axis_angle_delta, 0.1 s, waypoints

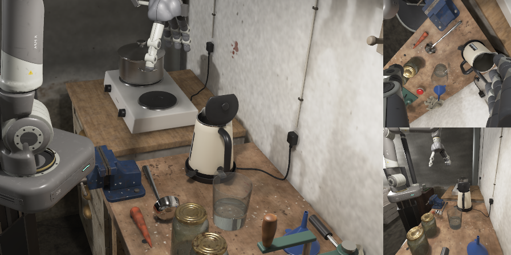R 255 384 496, 0 0 -100, 0 100 0, 152, tips 0 -92 176, 30 90 178, 0 90 178, -30 90 178. Camera 904 -960 1102, -33 80 -49, 91 40 5

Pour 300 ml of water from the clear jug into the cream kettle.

position: 0.9 -0.2 -0.8; rotation: -0.43 -0.30 0.85 4.5
